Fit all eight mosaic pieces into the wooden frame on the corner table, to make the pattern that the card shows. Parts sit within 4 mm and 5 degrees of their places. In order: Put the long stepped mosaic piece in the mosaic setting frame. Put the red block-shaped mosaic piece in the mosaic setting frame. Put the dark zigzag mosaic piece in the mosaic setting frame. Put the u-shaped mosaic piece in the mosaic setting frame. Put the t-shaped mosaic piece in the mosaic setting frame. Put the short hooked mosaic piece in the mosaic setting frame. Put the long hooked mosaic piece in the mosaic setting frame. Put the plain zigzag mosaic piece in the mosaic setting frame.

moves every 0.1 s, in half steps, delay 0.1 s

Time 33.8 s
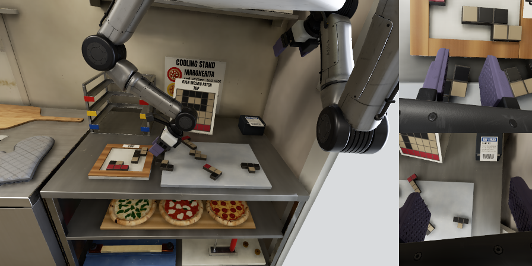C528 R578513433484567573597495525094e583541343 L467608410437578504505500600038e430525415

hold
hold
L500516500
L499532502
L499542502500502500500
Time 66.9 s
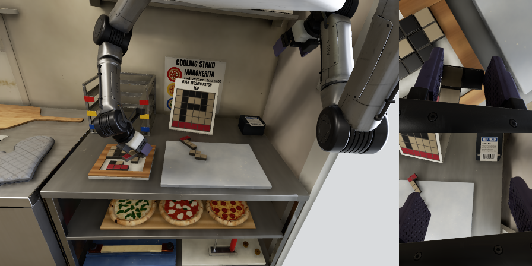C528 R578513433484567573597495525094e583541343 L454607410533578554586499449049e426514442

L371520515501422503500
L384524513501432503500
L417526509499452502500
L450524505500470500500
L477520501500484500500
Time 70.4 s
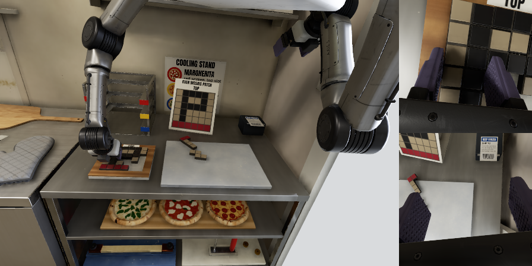C528 R578513433484567573597495525094e583541343 L425621414496577563600500507049e423517430

hold
hold
L502490501
L505474504500498500500
L519458513497494501500
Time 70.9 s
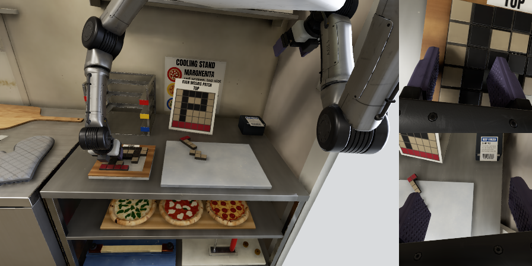C528 R578513433484567573597495525094e583541343 L425620414496577563600500507058e422516430

L542454526496488501500
R502500501 L566458543496482499481
L587464556496476499500
L599472564496474499500
L603478565496472499500
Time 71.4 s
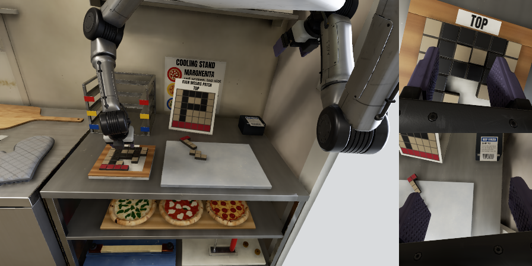C528 R578513433484567573597495525094e583541343 L437609422488579560598500519058e420510441

L601484565497472497500e529508539
L602490563495472496500
L603494565495472496500
L603496563494472498500
L602500563494472498500
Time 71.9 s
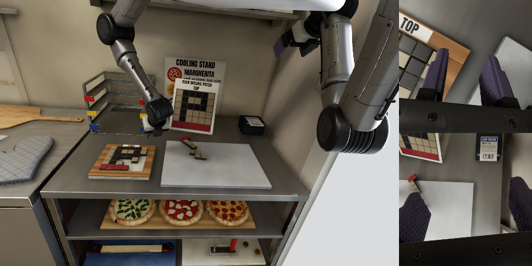C528 R578513433484567573597495525094e583541343 L463606438475582552590500543039e427512451

L603504563495472496500
L595508558497474497500
L581512549497478497500
L558514536499484497500
L537512523499490497500
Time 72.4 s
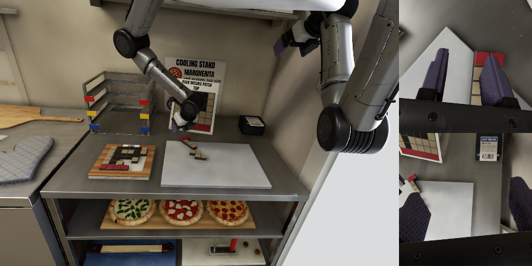C528 R578513433484567573597495525094e583541343 L488607453466585541578500563039e440520454

L520512511500494500500
L508510507500496500500
L503508503
hold
hold
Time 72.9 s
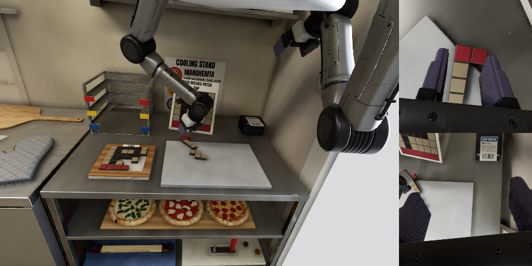C528 R578513433484567573597495525094e583541343 L493610457464585539574500568039e445523453

hold
L500514500
L501530498
L501542496
L499542497
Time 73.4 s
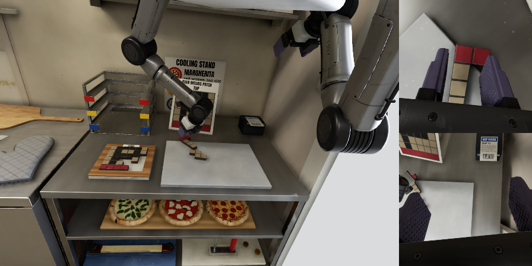C528 R578513433484567573597495525094e583541343 L494614456464585539574500567039e446524452

L500534500
L500522500
hold
hold
hold
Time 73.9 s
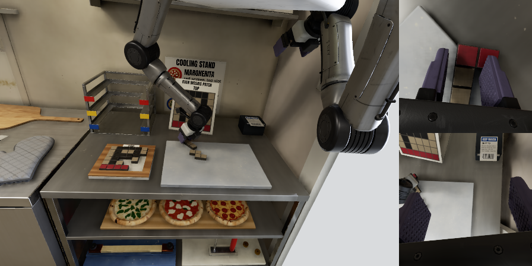C528 R578513433484567573597495525094e583541343 L493620456464585539574500567039e449527450

L500500500500500500474
L500502500
hold
hold
hold
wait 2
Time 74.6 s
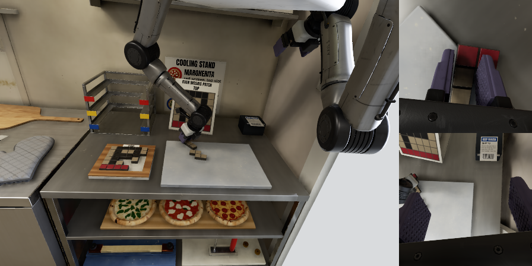C528 R578513433484567573597495525094e583541343 L493620456464585539574500567028e450527450

hold
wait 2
L498480499
L494460494500496500500
L471448472500484500500
L451450444500470500500
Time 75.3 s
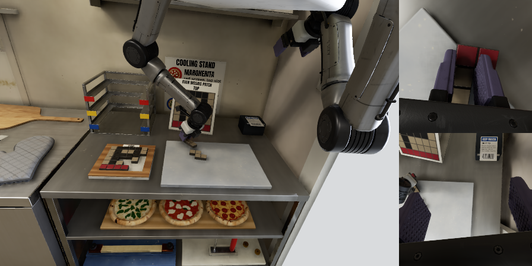C528 R578513433484567573597495525094e583541343 L493616456464585539573500568023e447525451

L429460416499446502500e448482472
L420472404499426502500
L422484405499412502500
L430492412500408500500
L442498420500408500500
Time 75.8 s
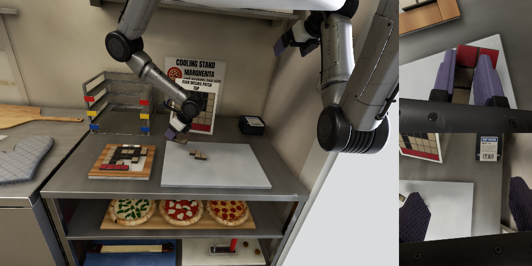C528 R578513433484567573597495525094e583541343 L476607436450585516531500595023e434521443

L450500427500408500500
L457502433500408500500
L461504439500408500500
L464508442500408500500
L467510445500408500500
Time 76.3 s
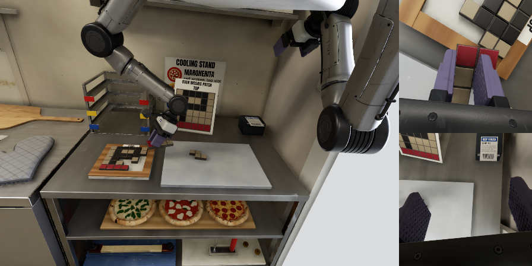C528 R578513433484567573597495525094e583541343 L464607418454585475451500587023e422516429

L473510449498408499500
L478512453498408499500
L480518460500414500500
L482520465502424501500
L487520477502444501500
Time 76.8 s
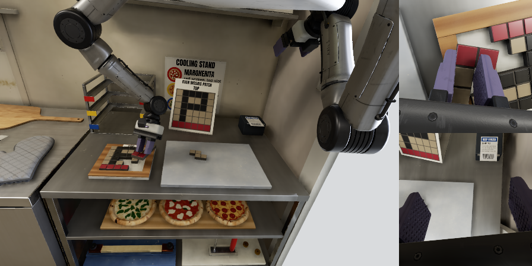C528 R578513433484567573597495525094e583541343 L457611405487585448403500524023e413509412

L492520485500462500500
L498518493500480500500
L499514497
L500510500
hold
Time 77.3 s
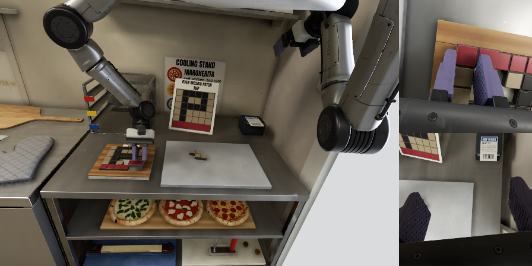C528 R578513433484567573597495525094e583541343 L455615401503585447400500493023e413508404

L500502500
hold
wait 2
L502502501
L499504502501500498500
L499508502
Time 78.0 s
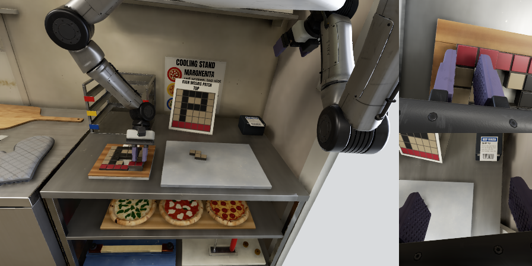C528 R578513433484567573597495525094e583541343 L455617402503585447400500493023e413509404

L499510502
L500510500
L498508499
L497508501
L499508502
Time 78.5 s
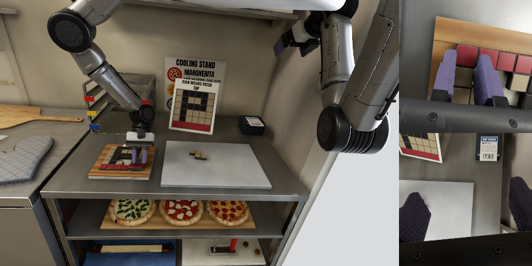C528 R578513433484567573597495525094e583541343 L454619402504585448400500493023e415510404

L500508500
L501510498
L503508499
L503504499
hold
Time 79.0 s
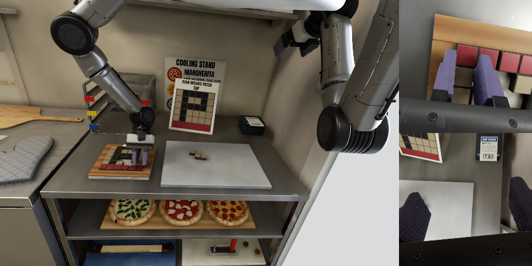C528 R578513433484567573597495525094e583541343 L455621402504585448400500493023e416512404

hold
L500502500500498500510
L500502500500498500509
hold
hold
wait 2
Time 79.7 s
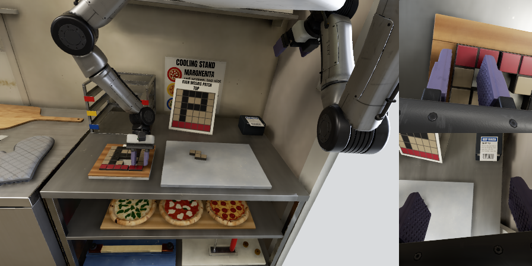C528 R578513433484567573597495525094e583541343 L455621402504585448400500493032e416512404

L500488500500504500500
L504470501500508500500
L510458508498526499500
L520458515498550499500
L530462523497572501531
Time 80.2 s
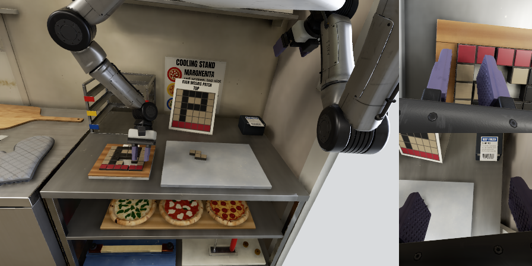C528 R578513433484567573597495525094e583541343 L456615403497585447400500505032e414510406

L537468527497584501500
L540476532496590501500
L541482535495592503500
L543486535497592503500
L545488536499592504500
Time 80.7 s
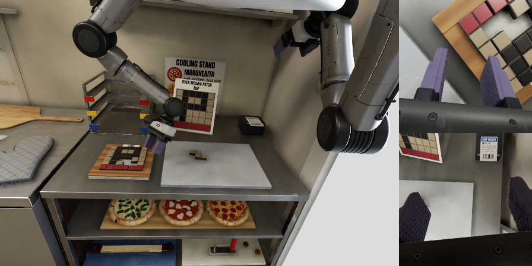C528 R578513433484567573597495525094e583541343 L466608410460583462432500573046e421516423

L545488536499592504500
L547490536499590504500
L551492538499592504500
L553496538499592504500
L553498536501592504500
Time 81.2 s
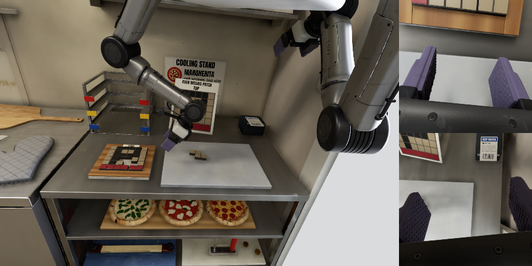C528 R578513433484567573597495525094e583541343 L478606420442582504508500600063e435525434

L553498536501590503500
L558498536501592503500
L560500536503592503500
L560502534504592501500
L562506531502590501500
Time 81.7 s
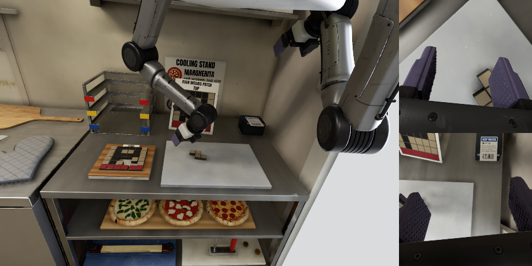C528 R578513433484567573597495525094e583541343 L493606429462579547578500562063e449529444

L556508529504586501500
L551510523504578501500
L539510517502560501500
L528510511500540500500
L517510506501524498500
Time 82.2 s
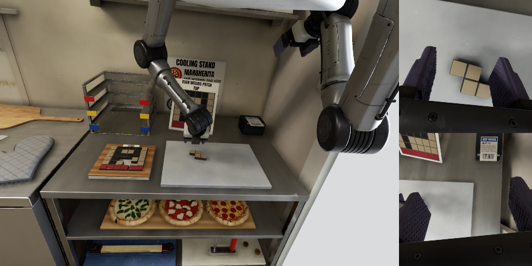C528 R578513433484567573597495525094e583541343 L506608435499578563600501501063e456528453

L510510503501512498500
L504508501
hold
hold
hold
hold
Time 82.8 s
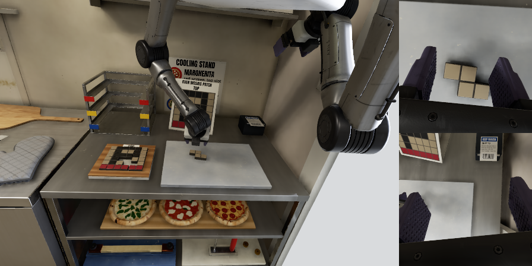C528 R578513433484567573597495525094e583541343 L507609436505578563600500493063e457528454

L500514500500502500500
L500528500
L501538498
L501540498
L500532500
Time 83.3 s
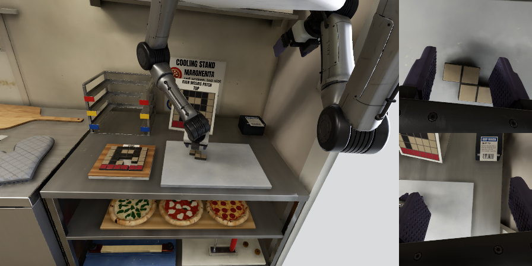C528 R578513433484567573597495525094e583541343 L508615436505578563600500492063e459529453

L500520500
L499510502
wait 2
L500498500500500500475
L500500500
hold
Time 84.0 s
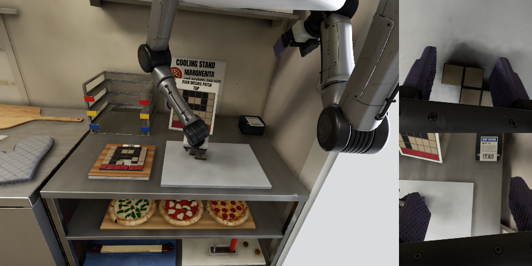C528 R578513433484567573597495525094e583541343 L507619436505578563600500492063e460531451

hold
hold
hold
hold
hold
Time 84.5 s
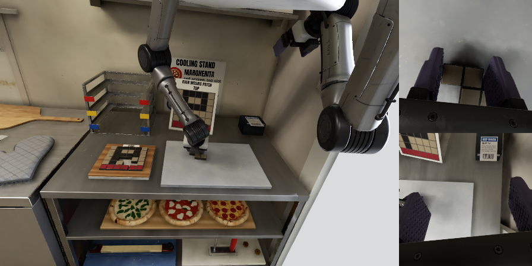C528 R578513433484567573597495525094e583541343 L507619436505578563600500492049e460531450

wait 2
L498482499
L490462497
L465450491500498500500
L435452481500496500500e453474516
L404462471500494500500e442472509
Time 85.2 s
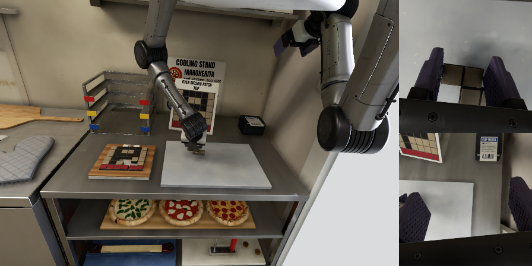C528 R578513433484567573597495525094e583541343 L503612434505578563600500493049e457528453

L387472465500494500500
L380482463500492500500
L378490462502492501500
L378496462502492501500
L378502462500492500500
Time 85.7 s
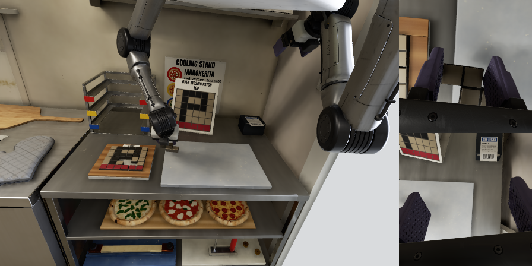C528 R578513433484567573597495525094e583541343 L474606425501577563600500499049e441521452

L378508462500492500500e461482479
L382514463499492502500
L393520467499494502500
L409526470500494500500
L437528479
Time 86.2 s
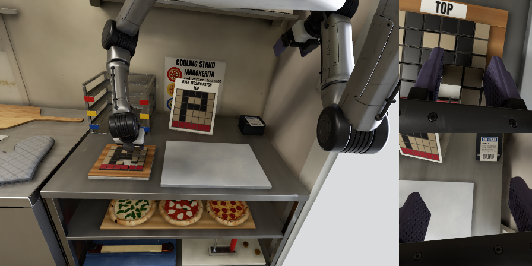C528 R578513433484567573597495525094e583541343 L444609417497577563600500505049e431517445

L466526487
L486520498499498502500
L496514499
L500508500
L500506500
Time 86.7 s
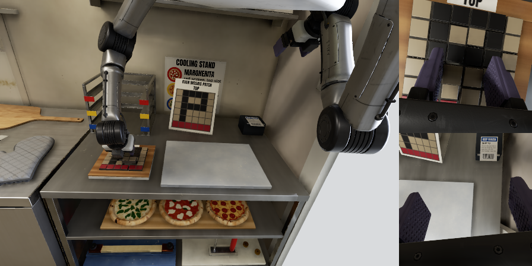C528 R578513433484567573597495525094e583541343 L437615414495577563600500507049e430519440

hold
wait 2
L502502501
L501506503499500497500
L501508503
L499508502
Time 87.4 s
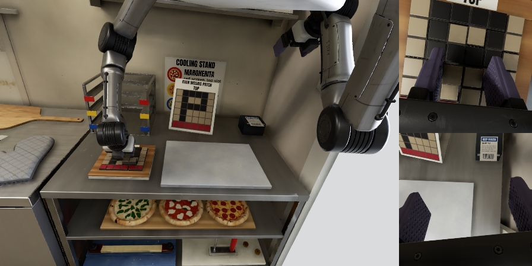C528 R578513433484567573597495525094e583541343 L438616414496578563600500507049e430520440

L501508498
L501508498
L500508500
L500508500
L502508501
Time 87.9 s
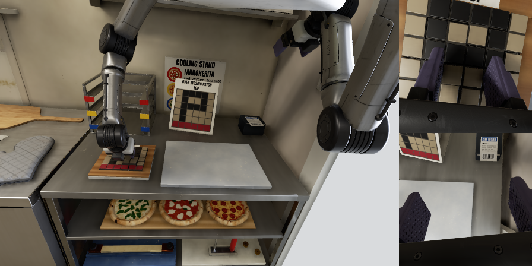C528 R578513433484567573597495525094e583541343 L438618415496578563600499507049e431520439

hold
hold
L500502500500500500510
L500502500500500500509
hold
hold
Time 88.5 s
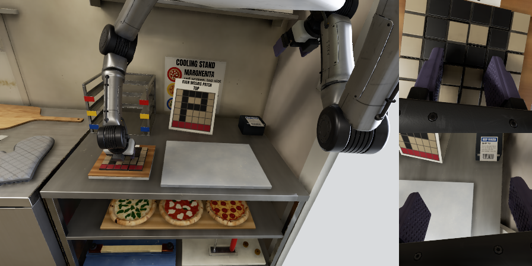C528 R578513433484567573597495525094e583541343 L438619414496578563600500507051e431521438

L497498501
L497482501
L500462500
L498438499502500501500e482474528
L499416497504500499536
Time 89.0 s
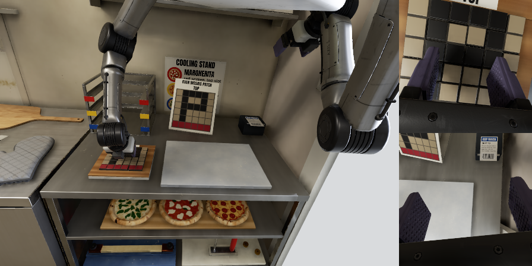C528 R578513433484567573597495525094e583541343 L438615414496578562600500507058e430519440

L499396496508500501500
L500386494512500502500
L500398494515500501500
L500418494513500500500
L499444496
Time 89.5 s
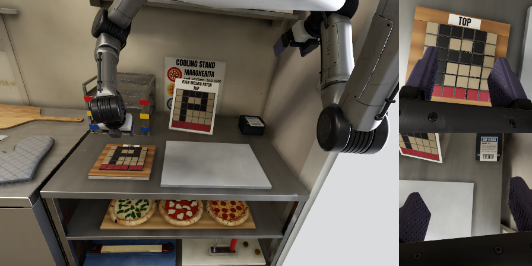C528 R578513433484567573597495525094e583541343 L438591413495573568600500507065e423509446

L501464498504500501500
L500478500
L501486498
hold
hold
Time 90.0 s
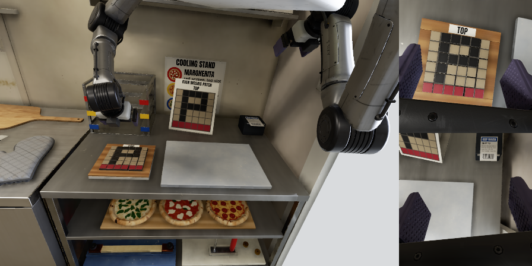C528 R578513433484567573597495525094e583541343 L438581413495571570600500507094e420506447

hold
hold
hold
hold
hold
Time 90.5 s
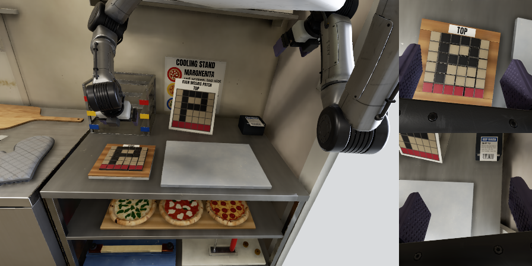C528 R578513433484567573597495525094e583541343 L438581413495571570600500507094e420506447

hold
hold
hold
hold
hold
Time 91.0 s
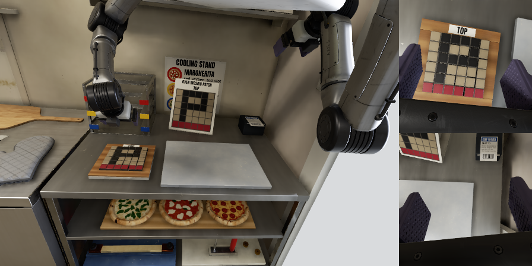C528 R578513433484567573597495525094e583541343 L438581413495571570600500507094e420506447

done
